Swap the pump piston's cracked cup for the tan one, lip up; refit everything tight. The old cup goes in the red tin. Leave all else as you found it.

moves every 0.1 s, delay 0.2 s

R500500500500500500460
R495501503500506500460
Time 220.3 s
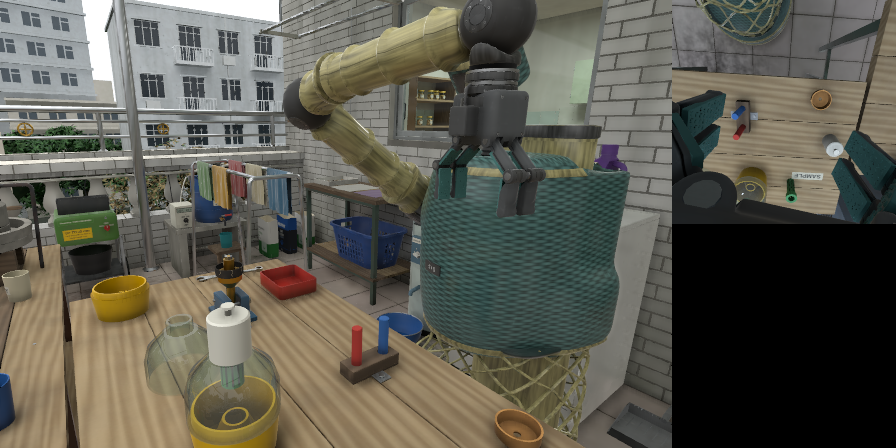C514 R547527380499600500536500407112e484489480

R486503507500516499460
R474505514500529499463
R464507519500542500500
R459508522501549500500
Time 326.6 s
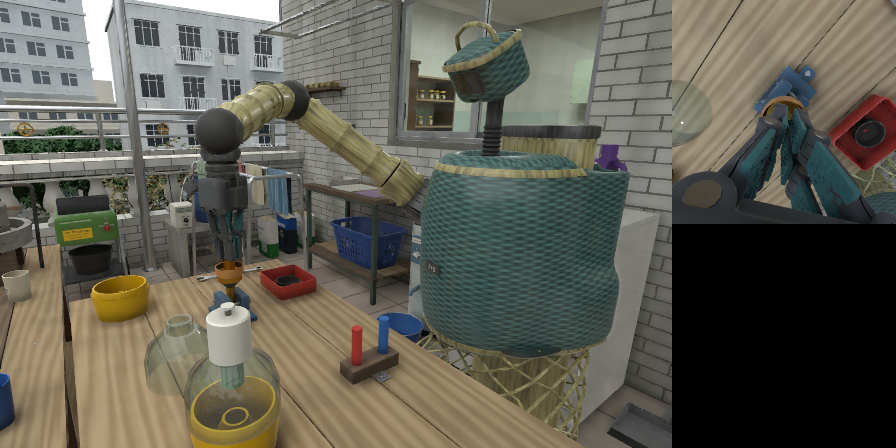C514 R444561437500600499560500580006e467482553

hold
hold
R500499500500500500516
hold
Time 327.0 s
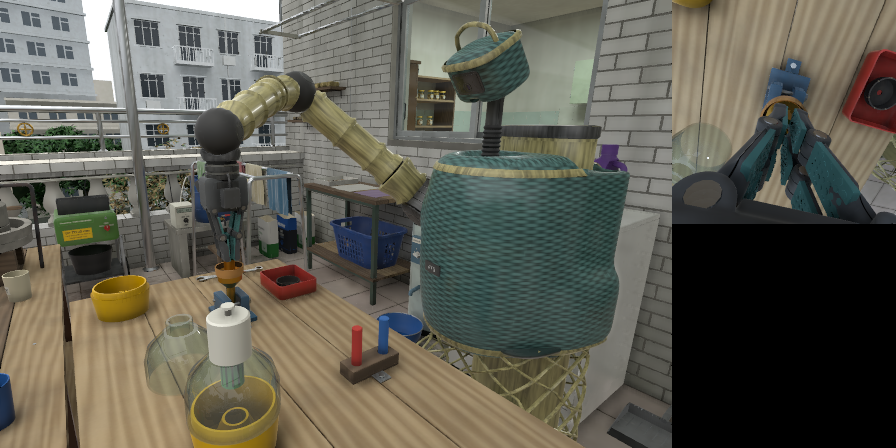C514 R444561437500600500584500554006e470477551

hold
hold
R501500499501499500500
R501500499500483500500
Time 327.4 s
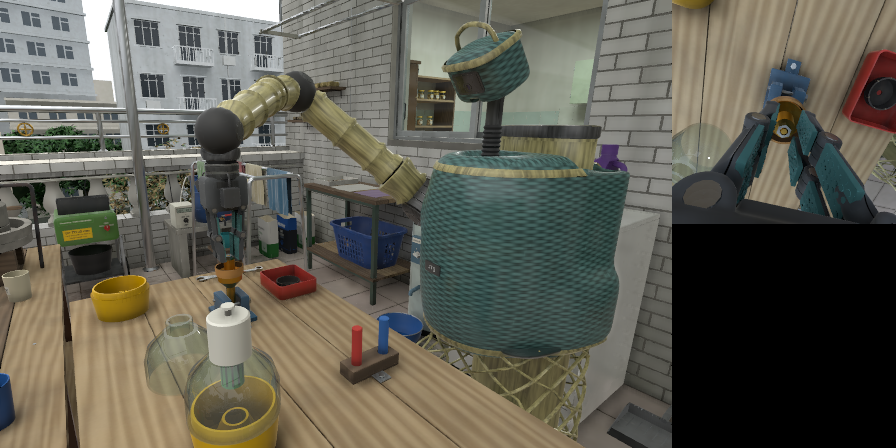C514 R444561437500600500584500554022e470477551

R500500500500462500500
R499501501500450500500
R500501500500446500500
R501500499500446500500e483525506
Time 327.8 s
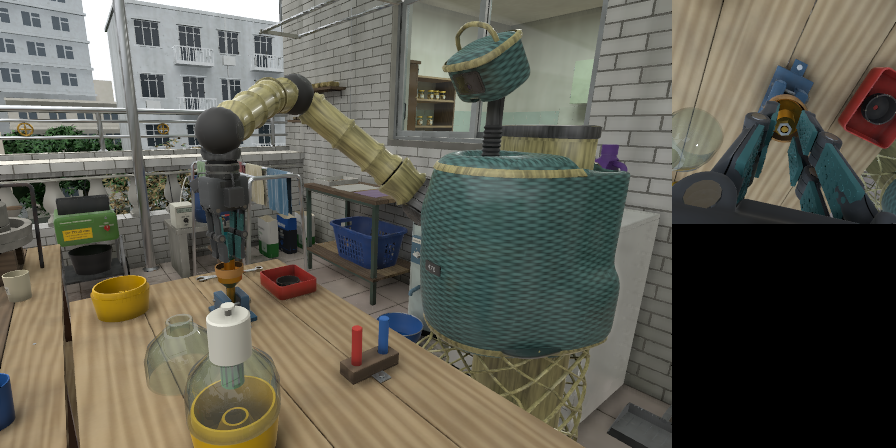C514 R445560437500600500567500575022e468480552

R501500500500446500500
R500500500499446500500
R500500499499446500500
R500500500500446500500
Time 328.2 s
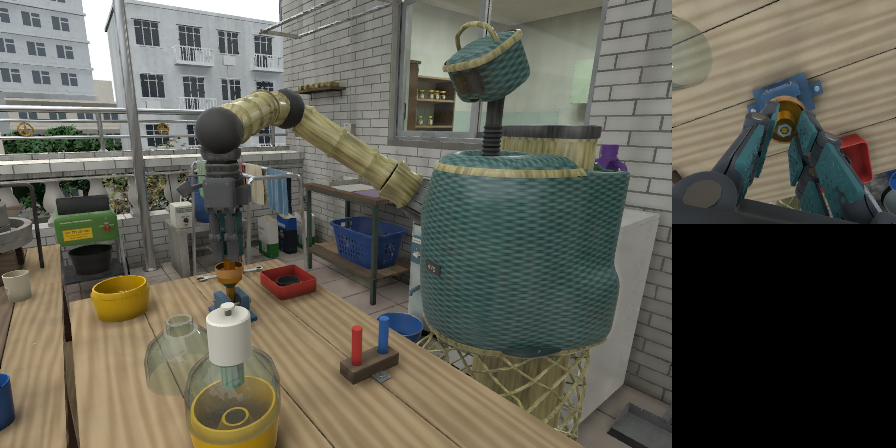C514 R444561437500600500493500600022e461490555

R500500500500446500500
R501500500500446500500e489521501
R501500500500446500500
R500501500500446500500
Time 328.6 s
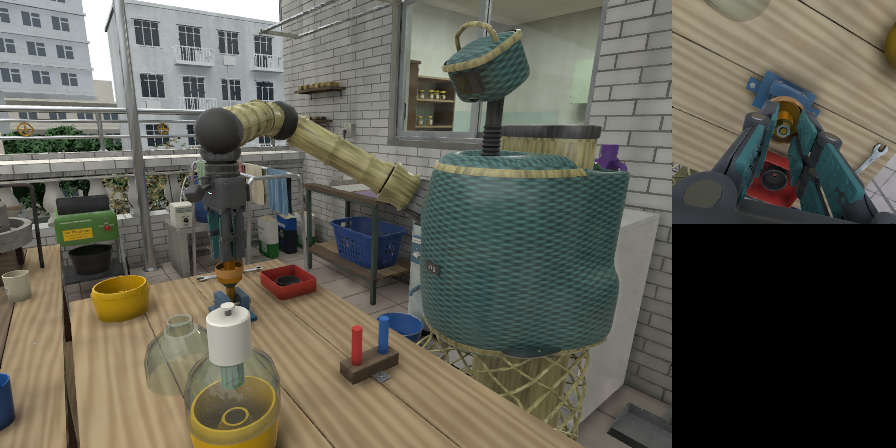C514 R444561437500600500423500564022e456499556

R500500500500446500500
R500500499500446500500
R500500499500446500500e492519499
R500500500500445500500
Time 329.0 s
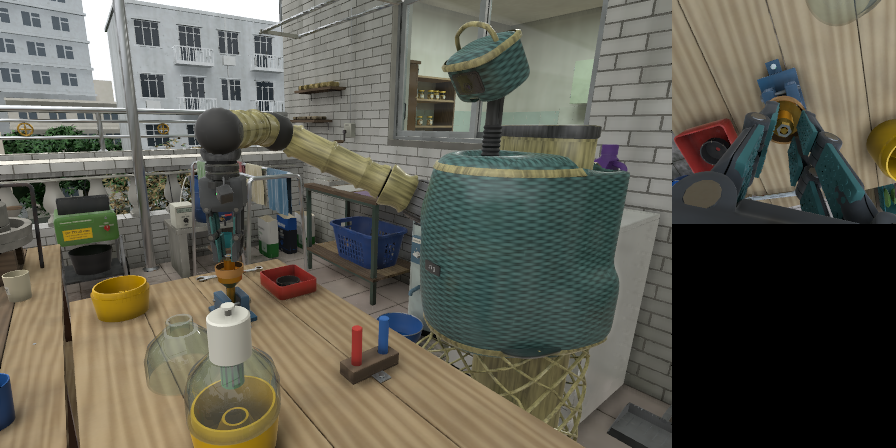C514 R444561437500600500401500490022e453507557

R500500500500446500500
R501500499500446500500
R501501499500446500500
R500500500500446500500e494517499
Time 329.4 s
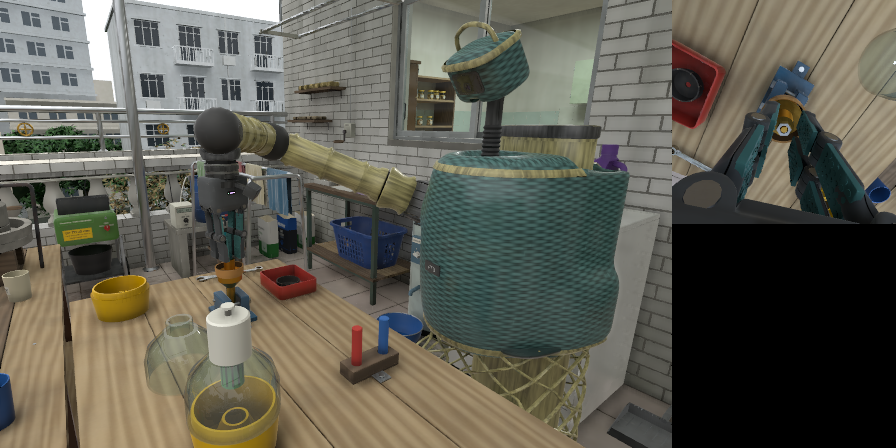C514 R444561437500600500439500421022e450514556

R500500500500446500500
R500500500500447500500
R501500499500447500500
R501500500499448500500
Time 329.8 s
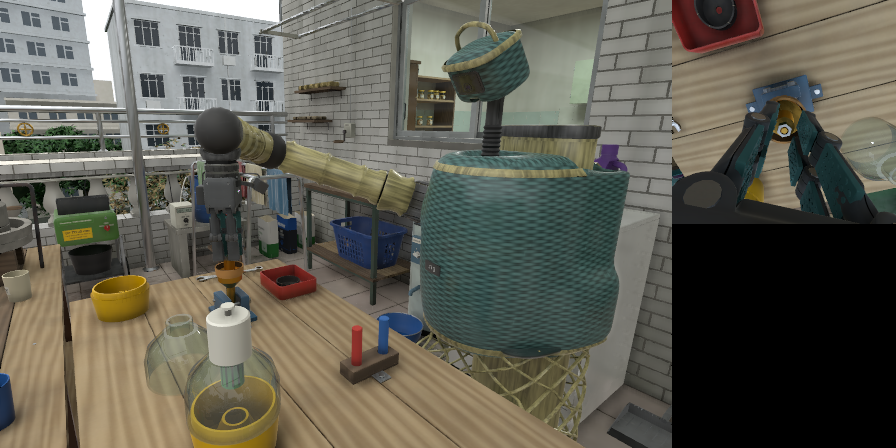C514 R444561437500600500514500401022e447521556

R500500500499449500500e496514499
R500500500500459500500
R501500499501479500500
R501500499
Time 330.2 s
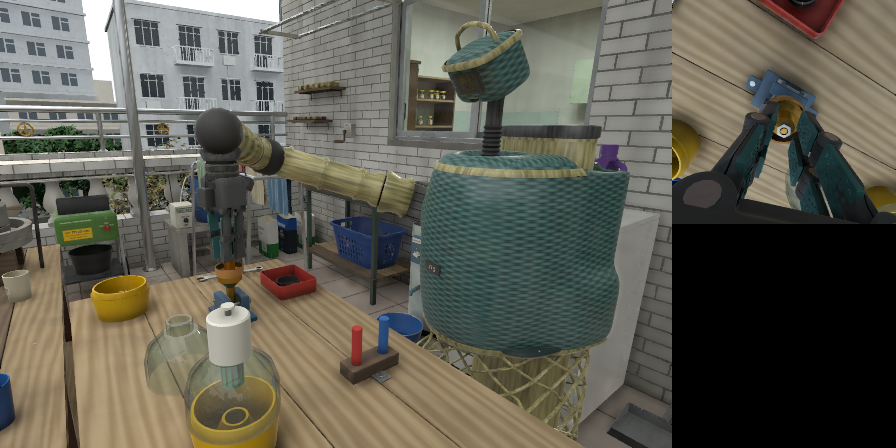C514 R444561437500600499579500439022e446526555

hold
R500500501500500500478
hold
hold
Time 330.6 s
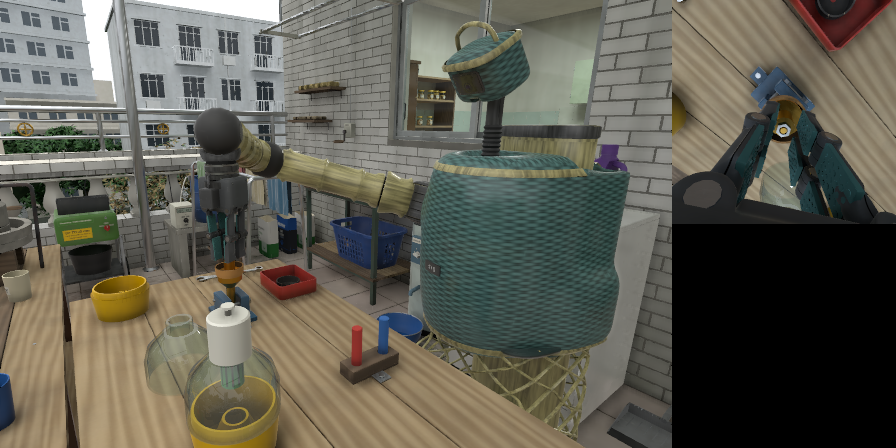C514 R444561437500600500589500455022e445527554

hold
hold
hold
R500499500500522500500
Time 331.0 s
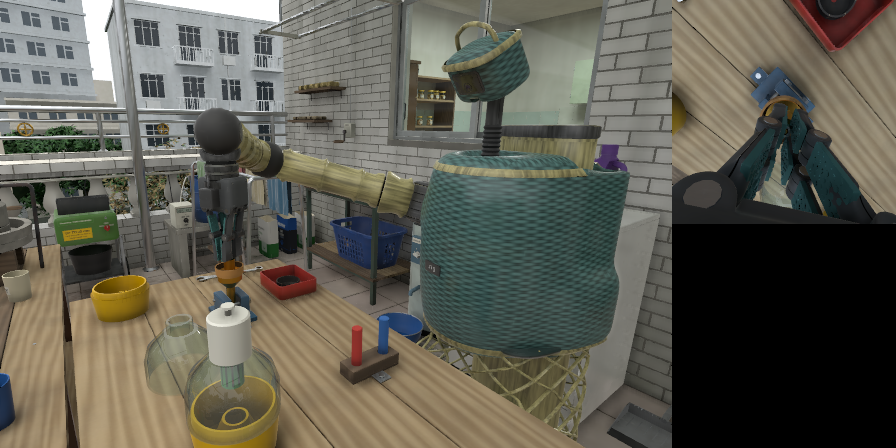C514 R444561437500600500589500455006e445527555

R500499500500545500500e502492502
R500499500500554500500
R500499500500554500500
R500499500501554500500
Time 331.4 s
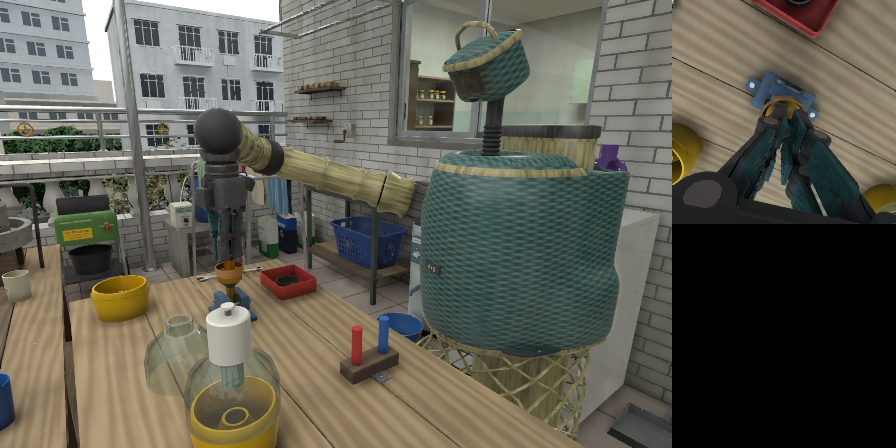C514 R444561437500600500563500422006e446525555

R500499500501554500500e504488500
R500499500501554500500
R500499500500554500500
R500499500500554500500
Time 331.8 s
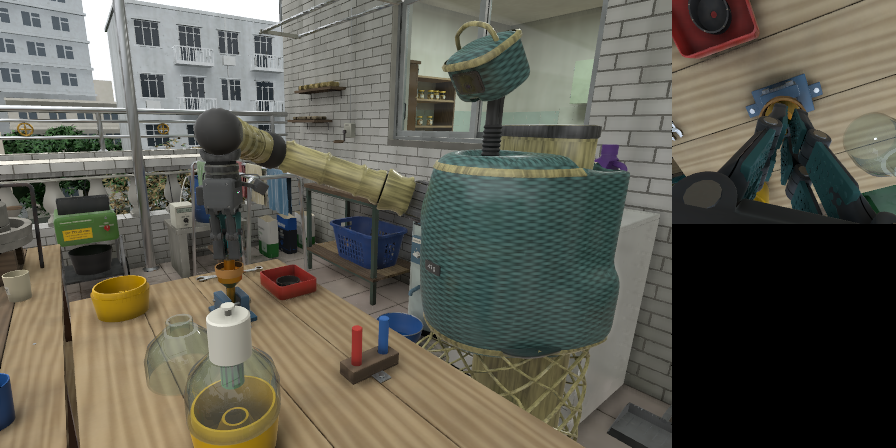C514 R444561437500600500489500401006e448520556

R500499500501553500500
R500499500501554500500
R500499500501554500500e506485500
R500499500501554500500
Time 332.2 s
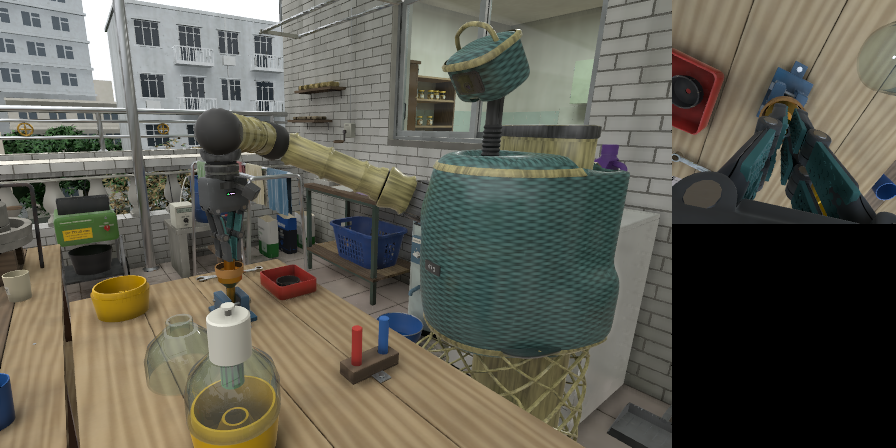C514 R444561437500600500421500439006e450513557

R500499500501554500500
R500499500501554500500
R500499500501554500500e508483499
R500499500501554500500
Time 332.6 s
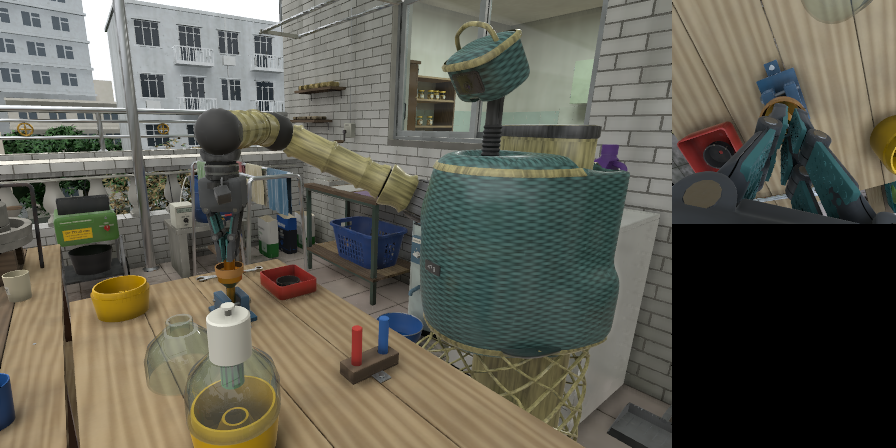C514 R444561437500600500401500514006e453506557

R500499500501554500500
R500499500501554500500
R500499500501554500500e511481496
R500499500501553500500
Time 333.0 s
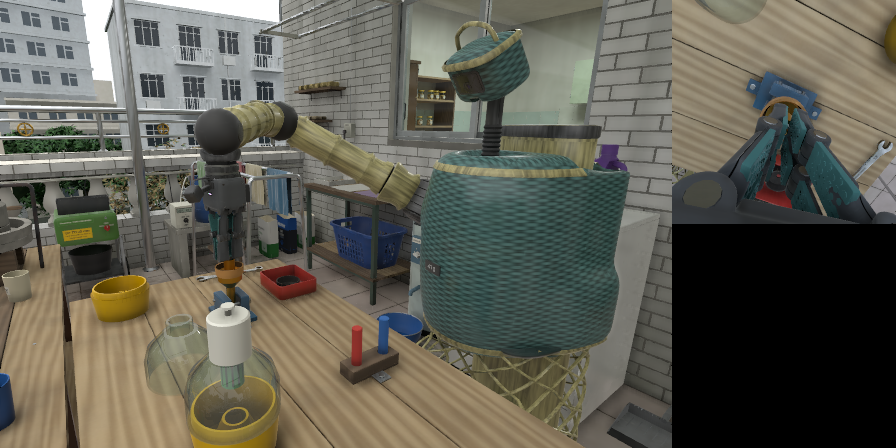C514 R444561437500600499441500581006e457498556

R500499500501554500500
R500499500501554500500
R500499500501550500500
R500499500501532500500e508488495
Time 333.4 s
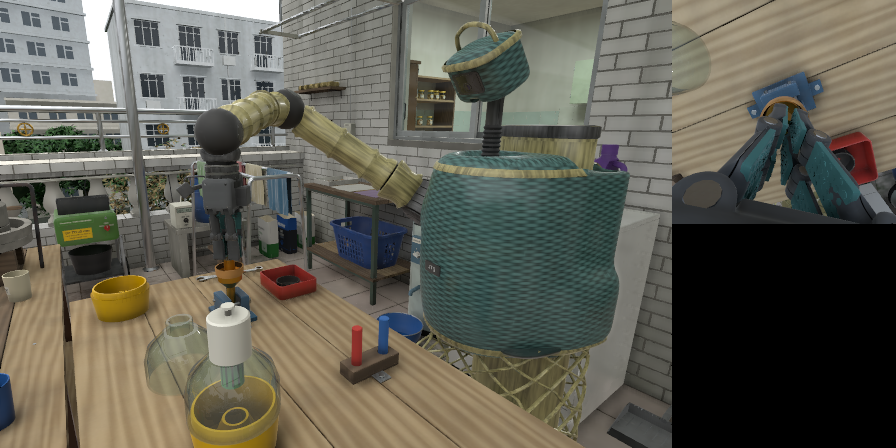C514 R444561437500600499517501599006e462490555

R500499500501512500500
R500499500500503500500
hold
R500499500500503500500
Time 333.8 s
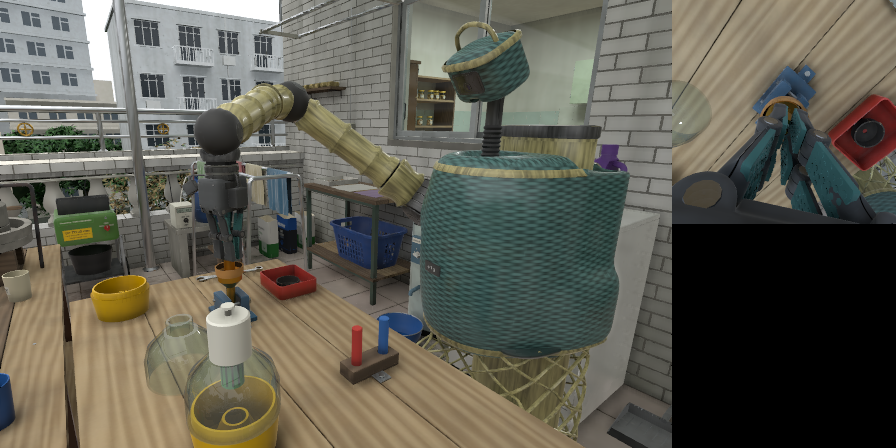C514 R444561437500600500552500586006e465484553

R500499500500513500500
R500499500500524500500
R500500500500530500500
R500500500501530500500
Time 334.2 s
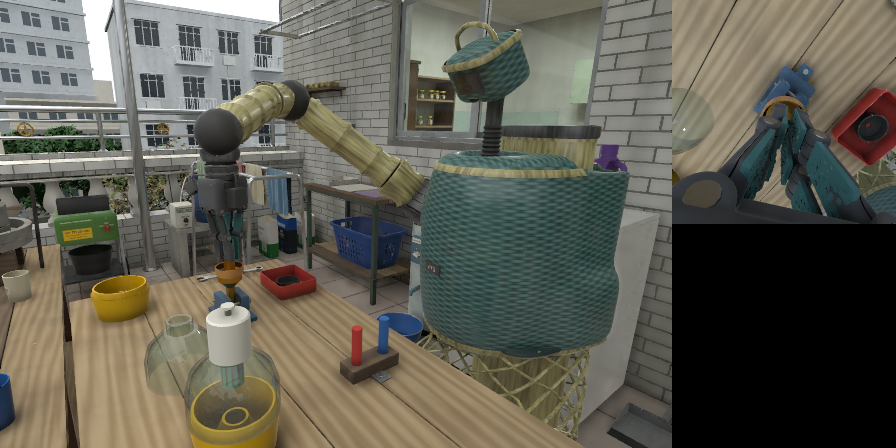C514 R444561437500600500561500579006e466483553

R500499500501520500500
hold
hold
R500499500500496500500
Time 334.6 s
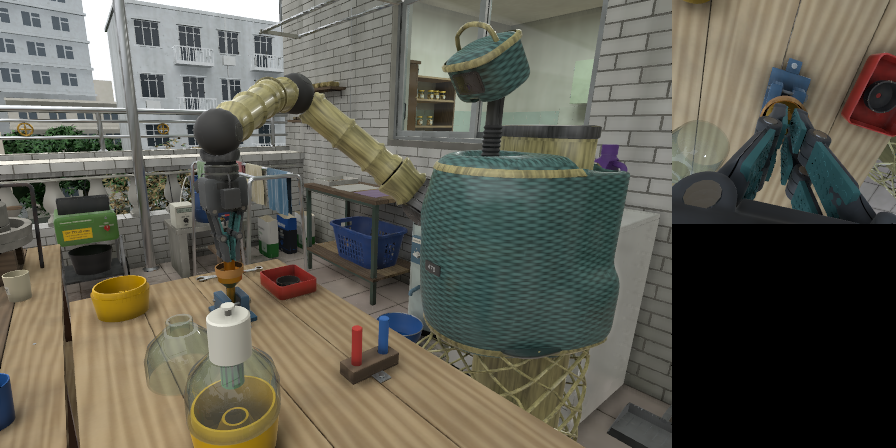C514 R444561437500600500582500557006e469479552

R500499500500491501500
R500500500500492501500
R500500500500496500519
hold
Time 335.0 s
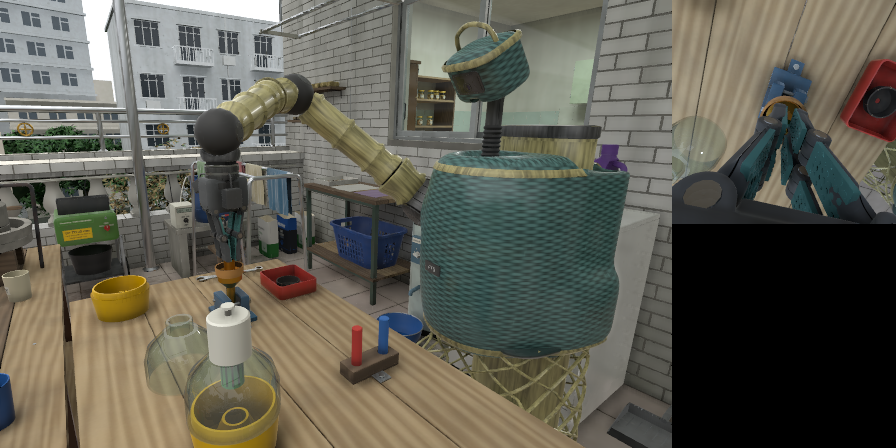C514 R444561437500600500578500563006e469479552

hold
hold
hold
hold
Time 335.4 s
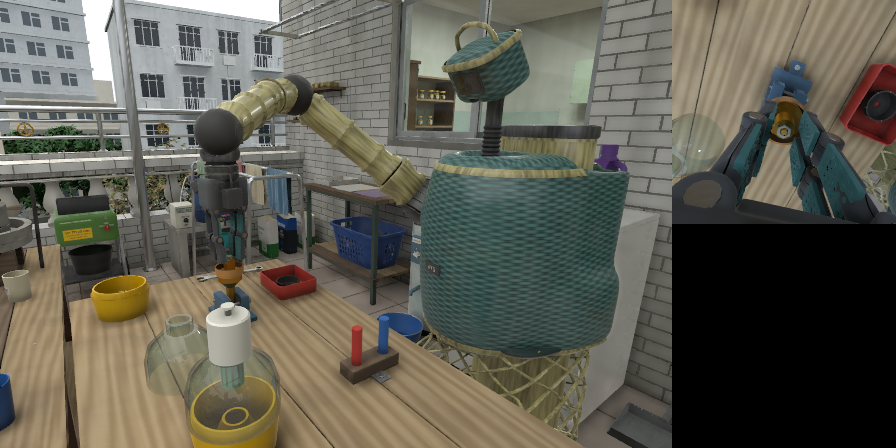C514 R444561437500600500577500564026e469480552

R500490502500498500500
R498482507500495500508
R493485520500486500500e497506523
R488494533500477500500e492515536
R484500545500469500500
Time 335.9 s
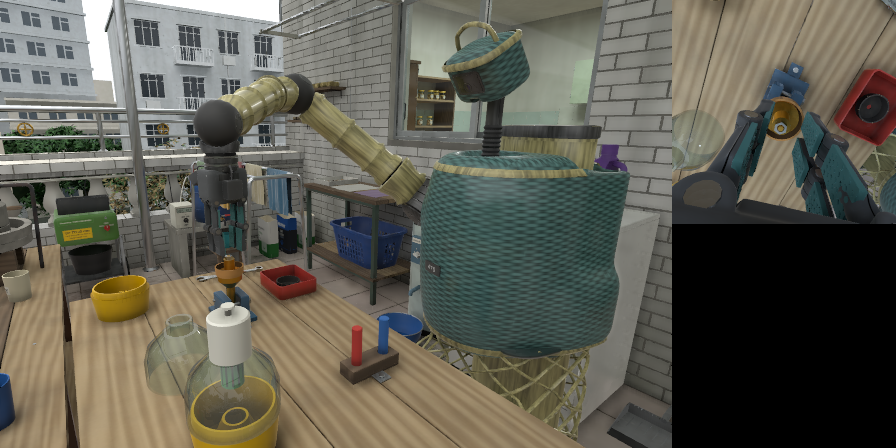C514 R444556439500600500573500569034e469479554

R483500551500465500500
R483499553500463500500
R481500553500462500500
R481500553500462500500
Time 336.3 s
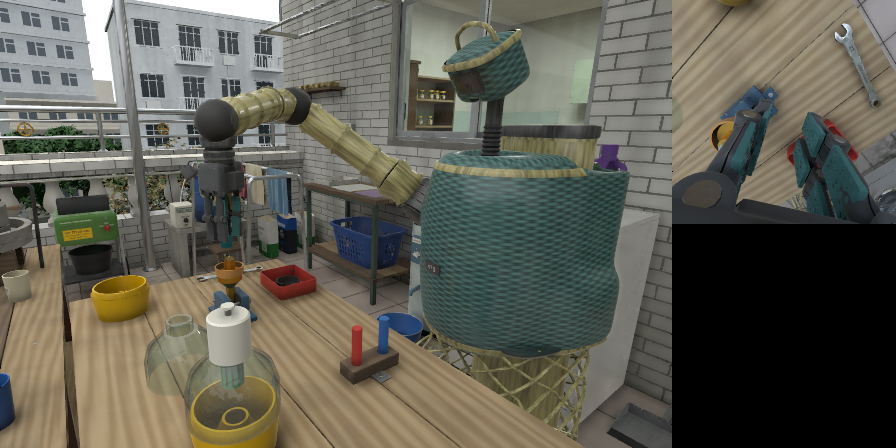C514 R437556459500600500534500594034e467486572

R482501552500463500500
R484510548501466500500e502529541
R486524541501470500500
R490540526501481500500
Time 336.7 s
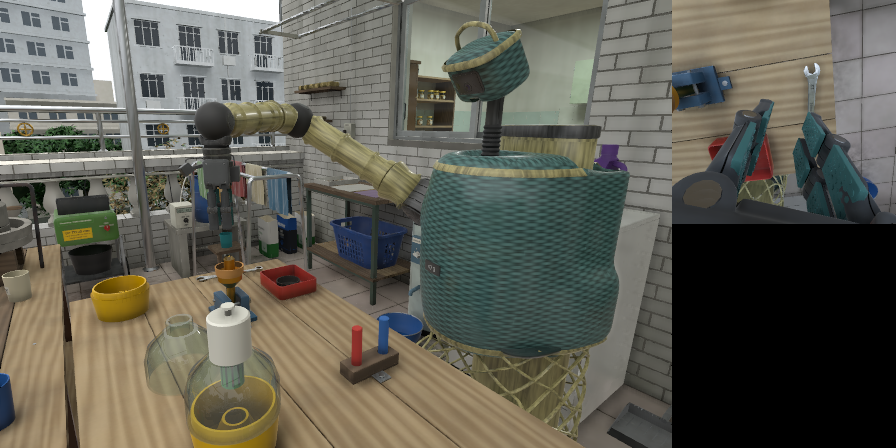C514 R429556482500600499479501598034e467497593

R496548511501492500500
R500545502
R501534499500499500500
R501518500
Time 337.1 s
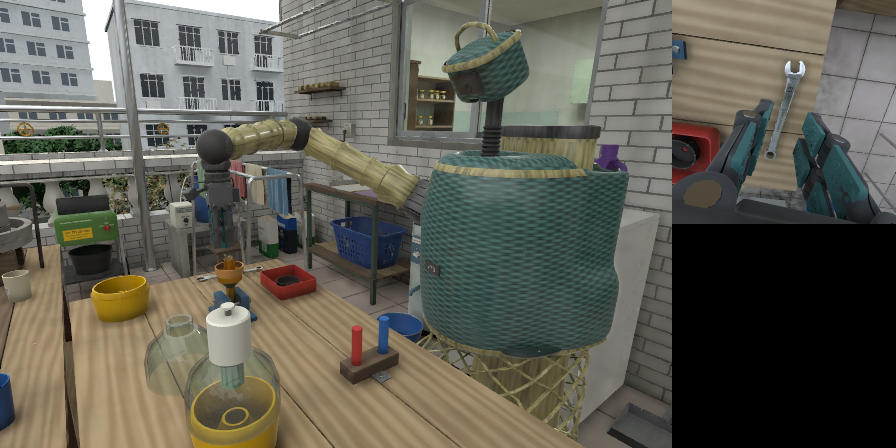C514 R426574491500600500457500590034e466509604

hold
hold
hold
R499513500500501500494
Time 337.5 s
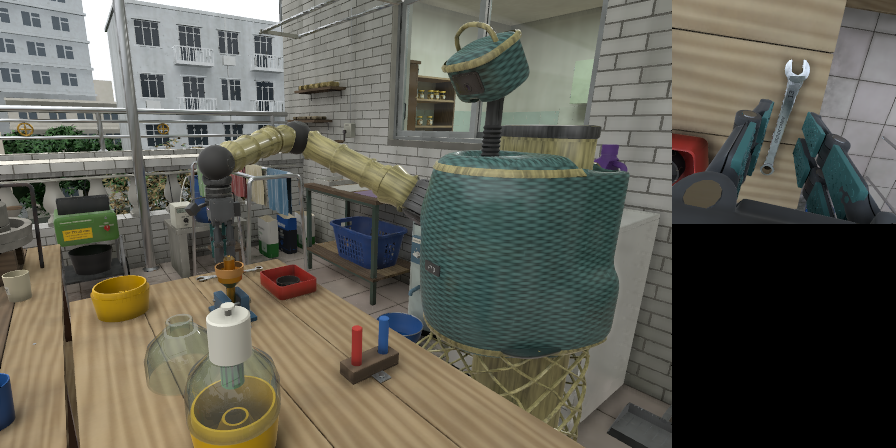C514 R426581492500600500456500590034e465512604

R498526500
R499527500e494513500
R500519500
R501514500
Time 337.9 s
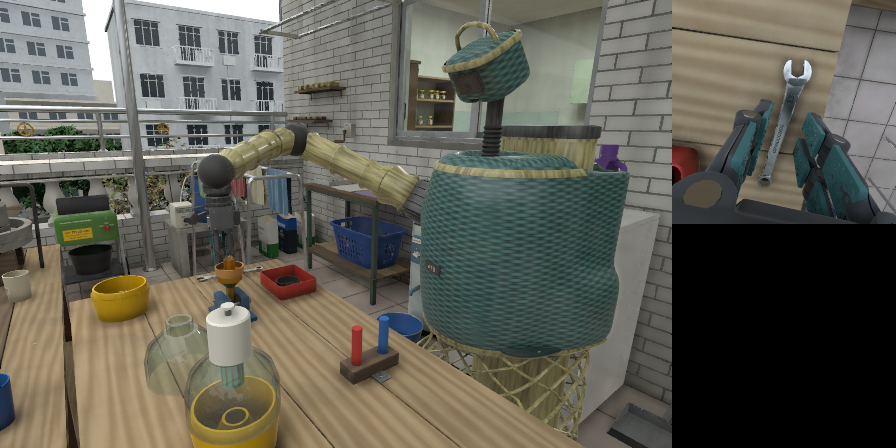C514 R425588492500600500457500590034e464514604

R501511500
hold
R500503500
hold
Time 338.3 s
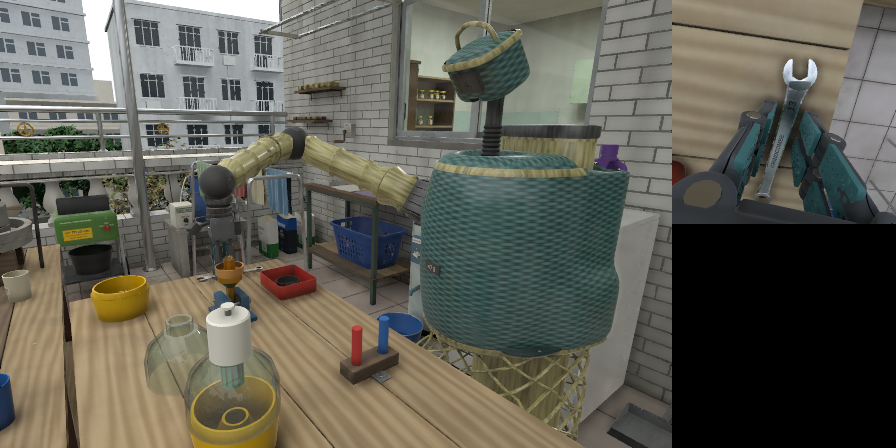C514 R425593492500600500457500590028e463517604

hold
R500501500
R500499500500500500472
hold
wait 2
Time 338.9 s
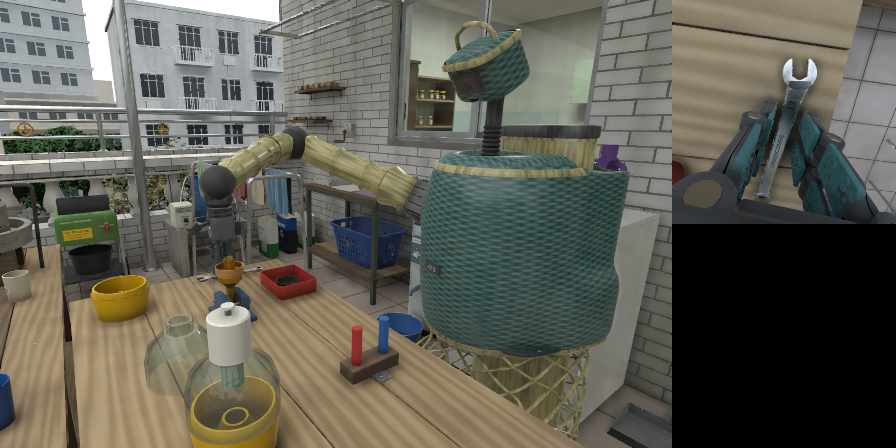C514 R425593492500600500457500590020e463517604

hold
hold
R500483499
R500466499
R501452499
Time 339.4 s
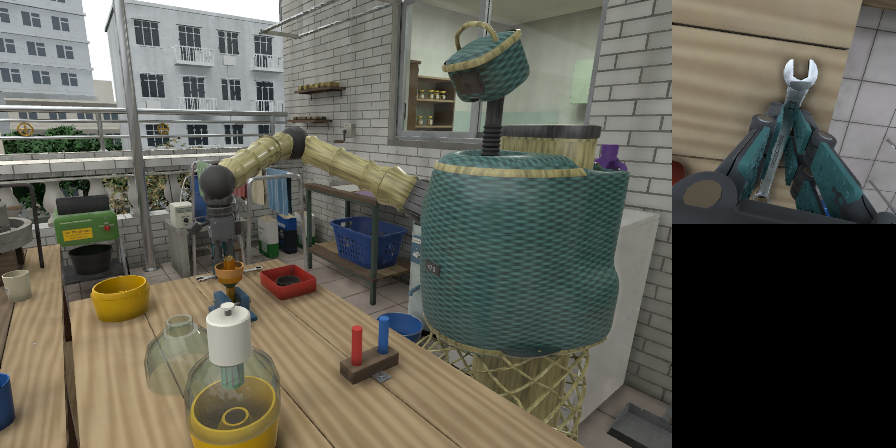C514 R425592492500600500457500590014e463517604

R501447500
R500445500e508482499
R502447497500499500500e506484496
R508456487501495500500
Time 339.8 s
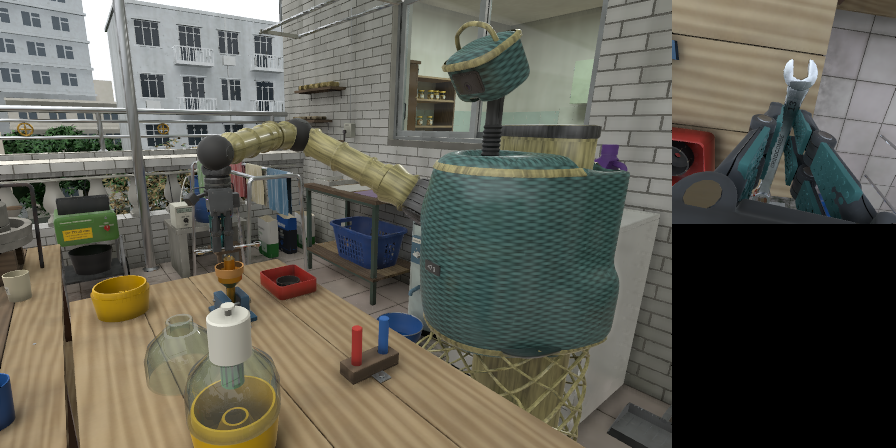C514 R425575492500600500457500590014e466509604

R514466476501490500500
R522483464500485500500
R527496457500482500500
R529503455500480500500
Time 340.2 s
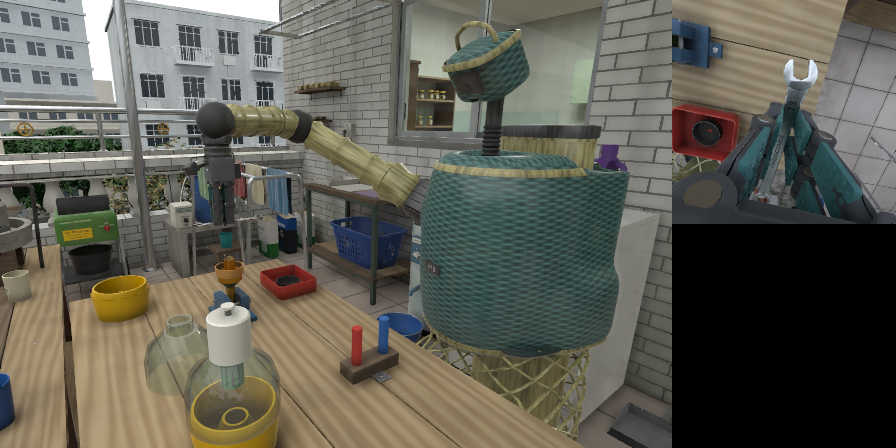C514 R430554485500600500448500585014e467502600

R530504452500479499500e487497463
R530504452499479499500
R529505454499480500500
R525504462499483500500
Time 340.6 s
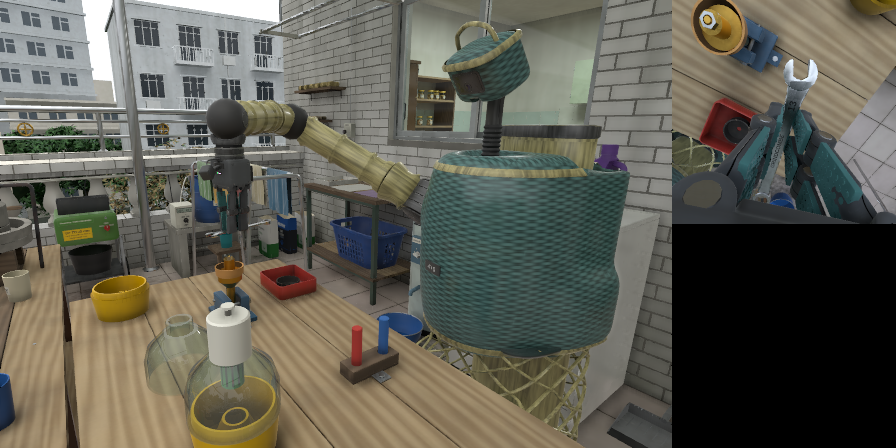C514 R442555465500600501425499566014e463498585

R519502471500487500500
R509501485
R503500495499498499500
hold
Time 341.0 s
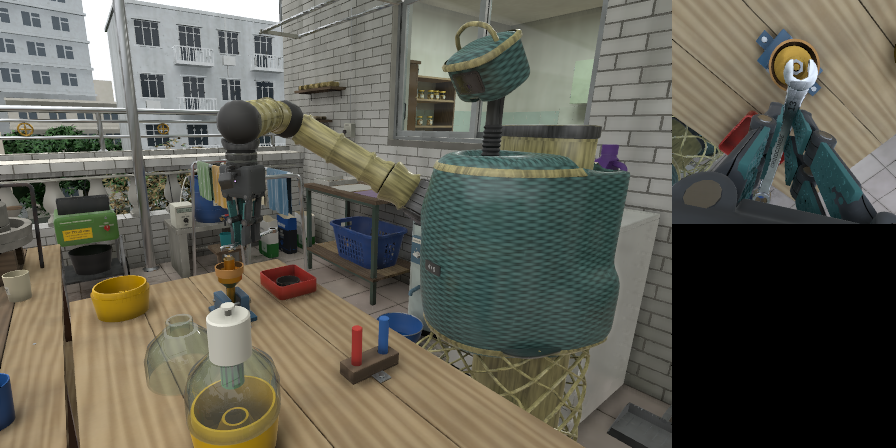C514 R451557450499600501412499548014e460497570

hold
R501502509
R502505516
R501508513
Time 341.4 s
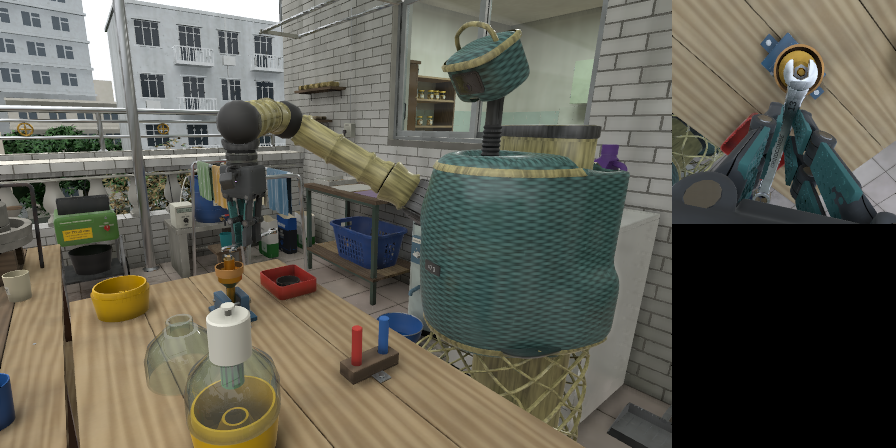C514 R451557450500600500412500547014e459497570

R500509504
R499507495501500500500
R499502492
R498500491
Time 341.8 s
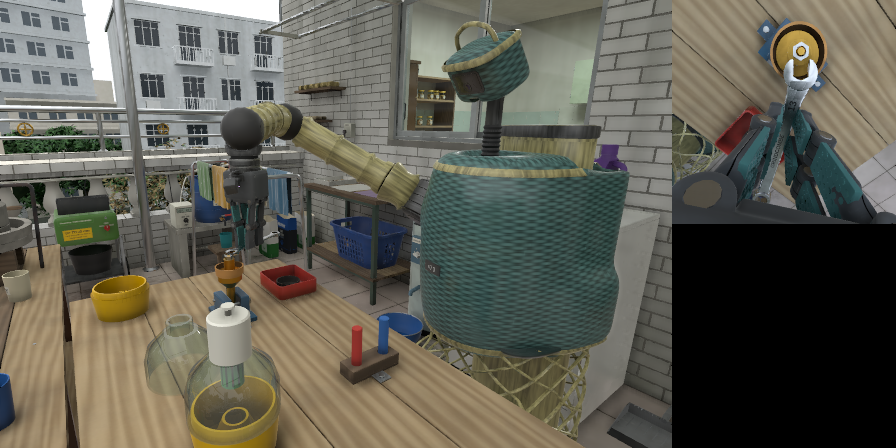C514 R452560454500600500412500547014e460498574

R498500491
R499500494
hold
hold
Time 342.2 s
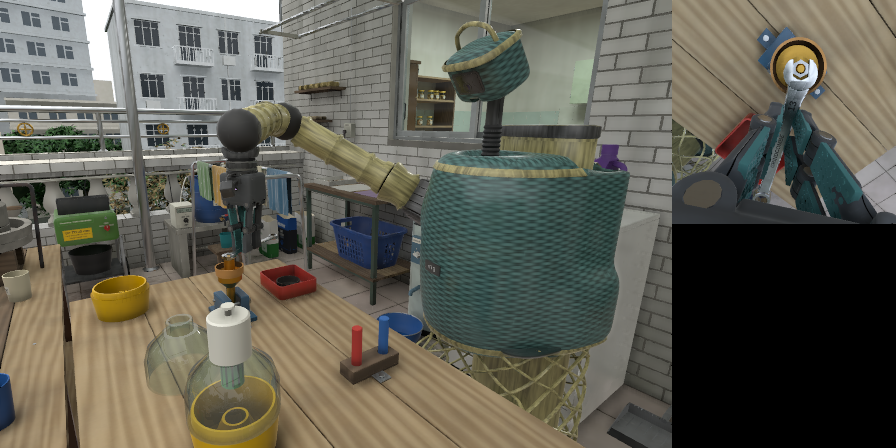C514 R451561450500600500412500547014e459498570

R503499498500507500500
R507499496500514500500e502496497
R508499495500517500500
R509499494500519500500
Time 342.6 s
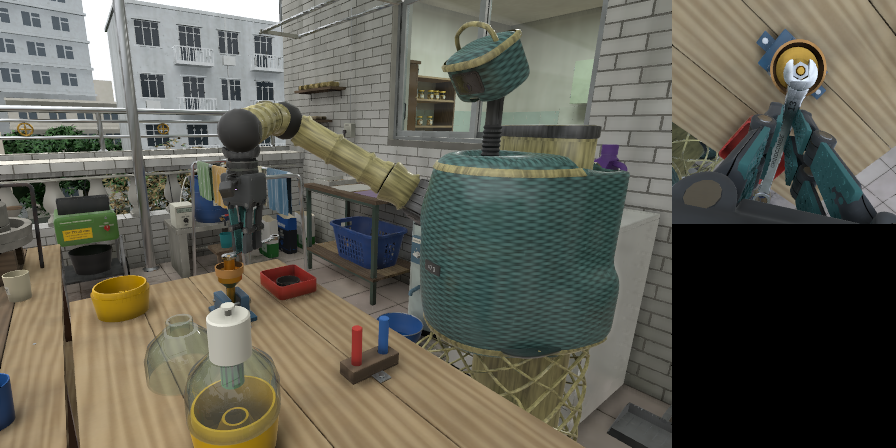C514 R451561450500600500415500552014e459498569

R509499493500520499500
R508499492500521499500
R508499491500521499500
R507499491500521499500
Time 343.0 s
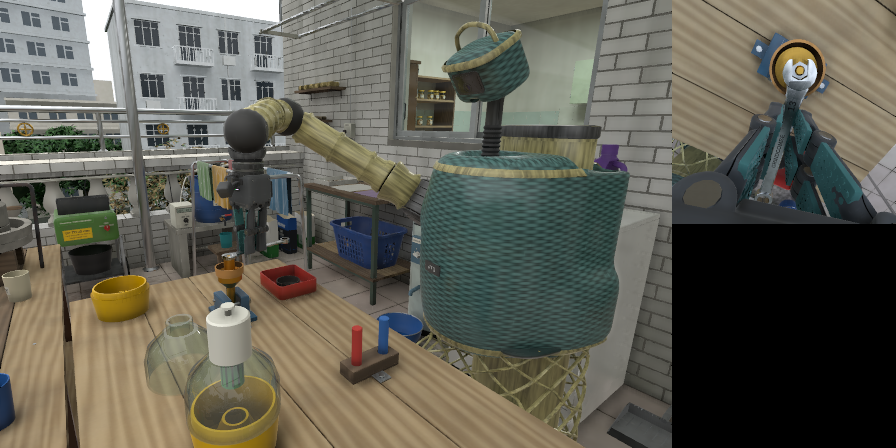C514 R454561448499600500429499571014e460495568

R507499490500520499500
R506499490500520499500
R505499489500521499500
R505499488500521499500e502493489
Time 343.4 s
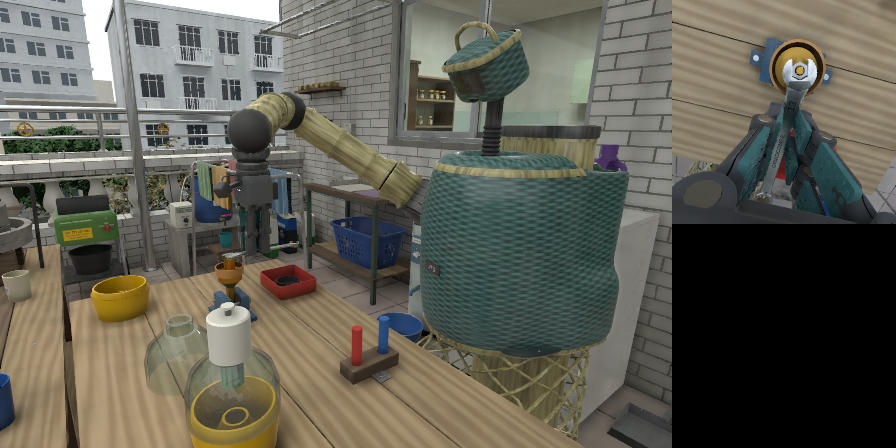C514 R456561446499600500447499585014e462490564

R504499488500521499500
R503499488499521499500
R502499487499521499500
R502499487499521499500
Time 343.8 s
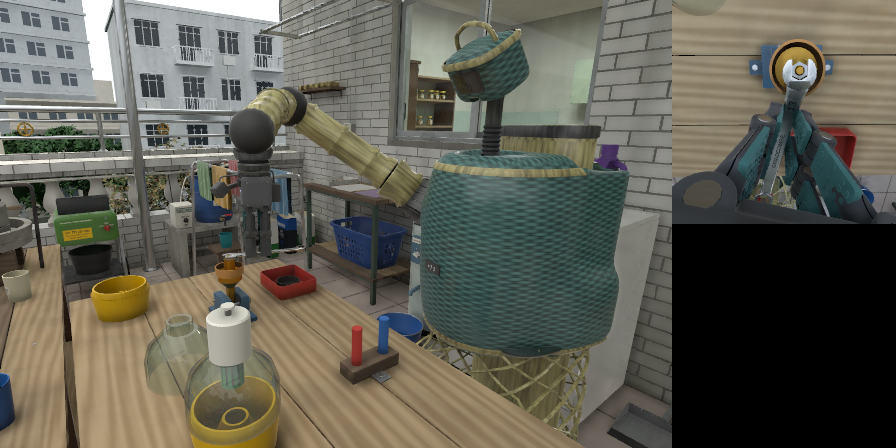C514 R458561442499600501473499596014e464487560

R501499486499521499500
R500499486499521500500
R499499486499522500500
R498499486498522500500
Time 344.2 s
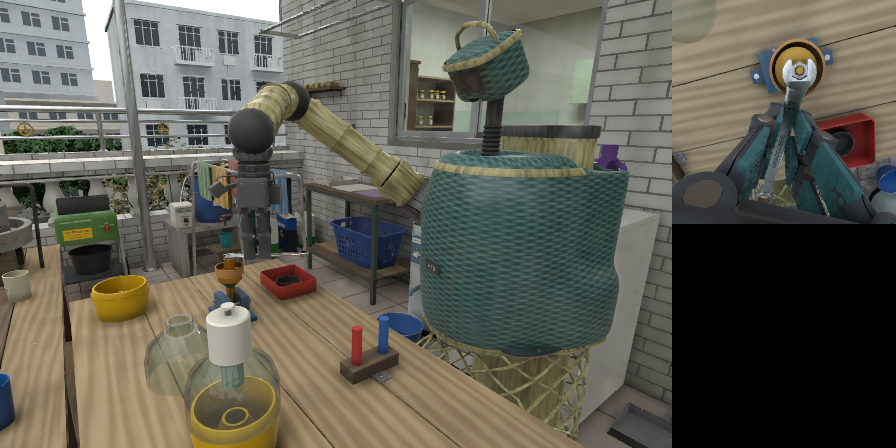C514 R459561438500600501497499600014e466483556

R497499486498522500500
R496500486498521500500
R496500489498515500500
hold
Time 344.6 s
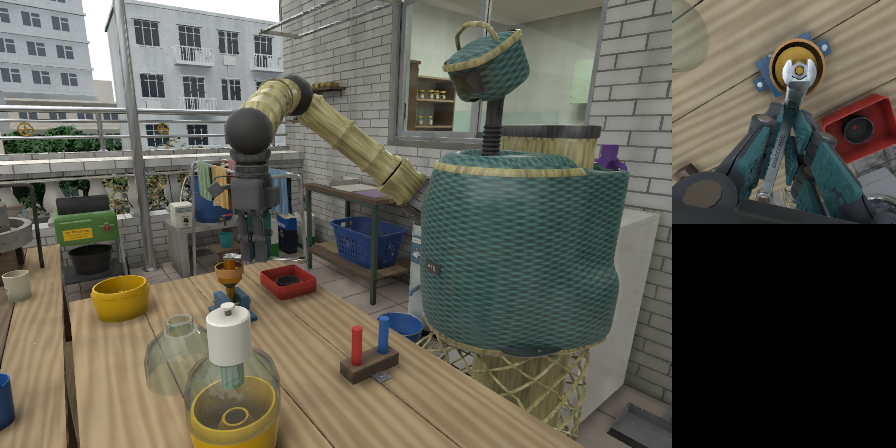C514 R459561435500600502522498598014e468480551

hold
R499500497498501501500
R501500499498498501500
R505499501499497500500
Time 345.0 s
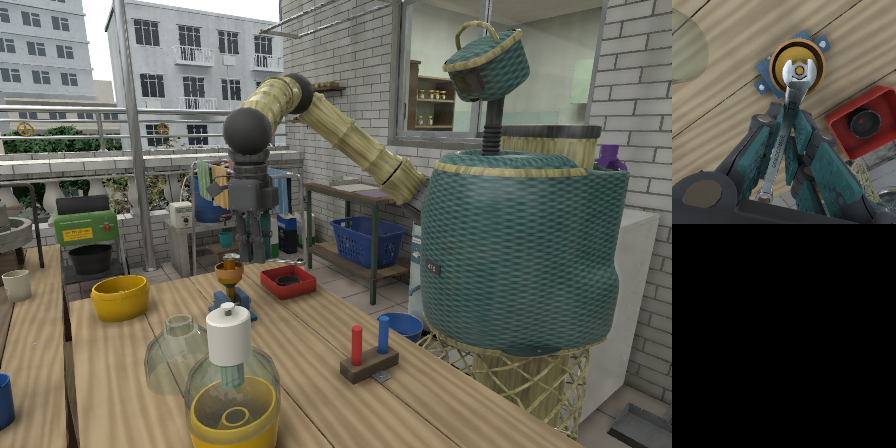C514 R459561434500600501528499596014e469479549

R510499501499497500500
R512495501
R511489501500499500500
R505485505500498500500
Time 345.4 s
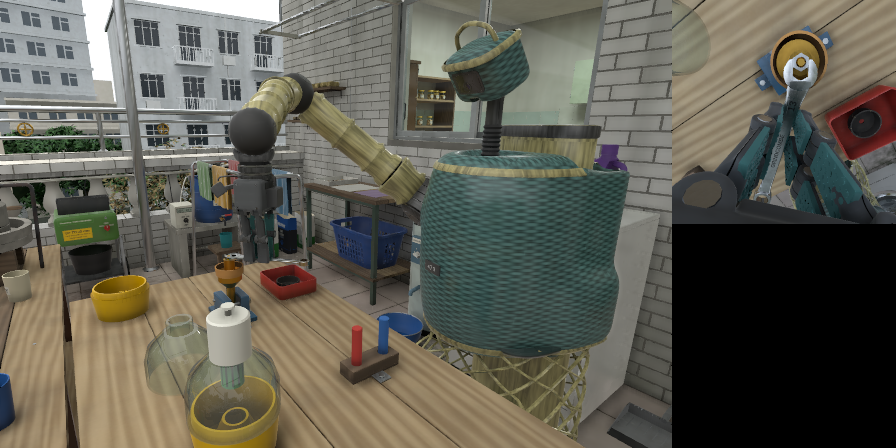C514 R461561434500600500525500597014e469479551

R497485512500496500500
R486489524500492499500e496509526
R477495534500488499500e492516535
R471500542500486500500e492519541
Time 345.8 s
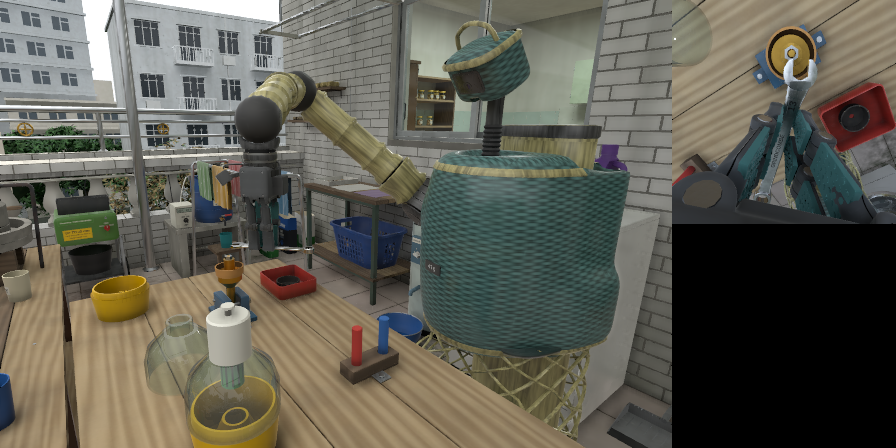C514 R462555438499600500520500598014e471477554

R469500545500484500500
R470500545501484500500
R469500545501484501500
R469499545500484501500
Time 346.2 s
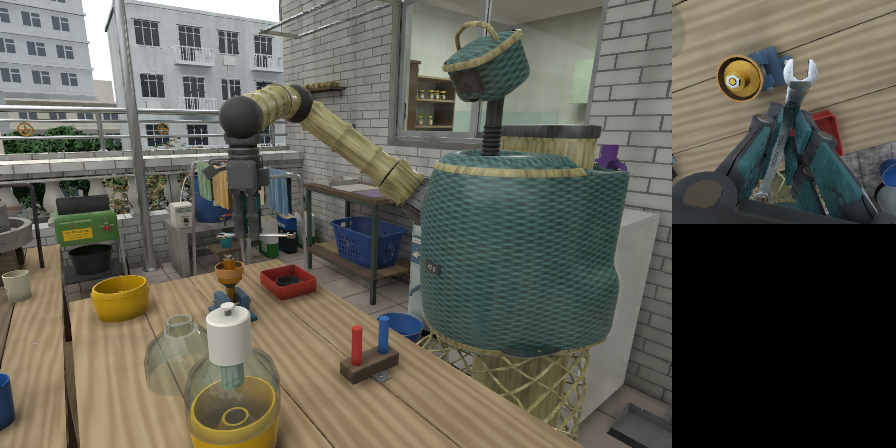C514 R450554456500600499498501600014e468485572

R468499546500484500500
R468500546501485500500
R470504544501485500500e502522533
R475516538501487501500e500525529
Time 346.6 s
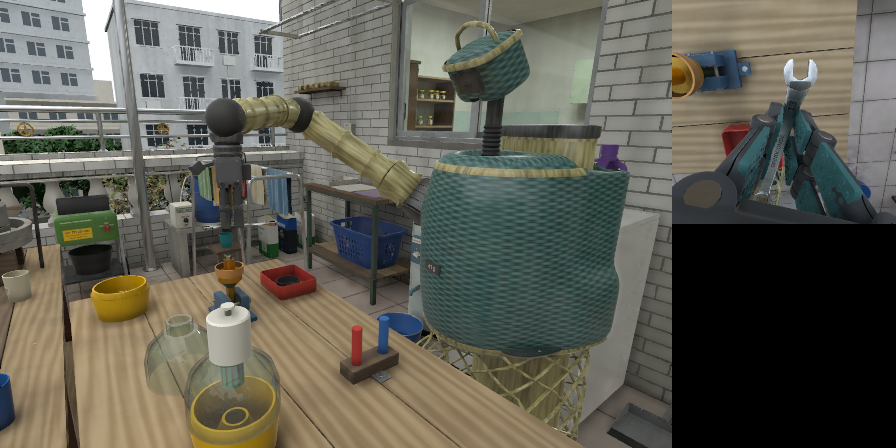C514 R436554476500600499475501597014e468493590

R479530531500489501500
R487543517500493500500
R496551506
R500554500
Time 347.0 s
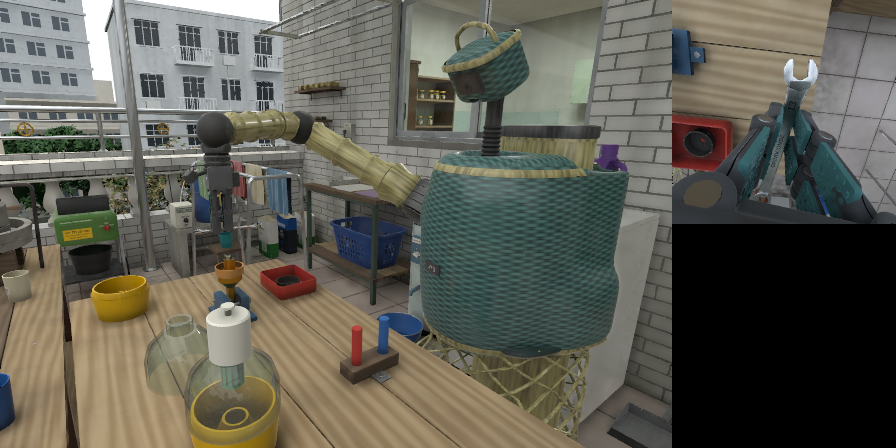C514 R426563491500600499458501591014e469503603

R501551499
R501539500
R501526500e495511500
R501516499e496509500
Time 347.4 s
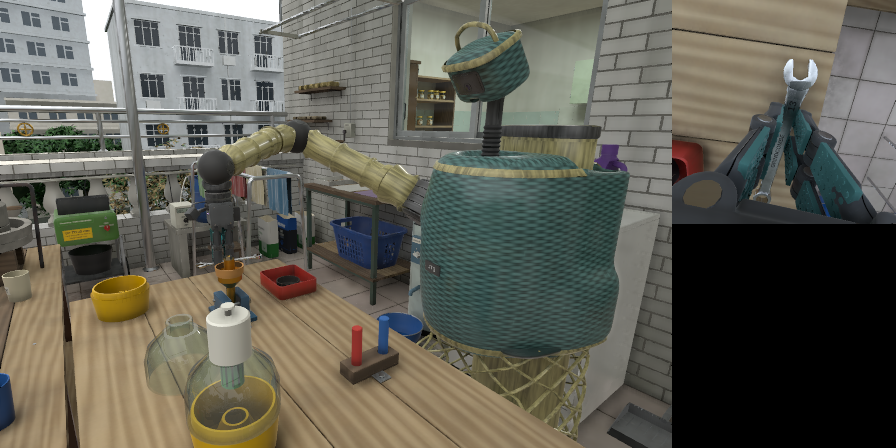C514 R425586492500600500457500590014e465511604

R500512499
R500506500
hold
hold
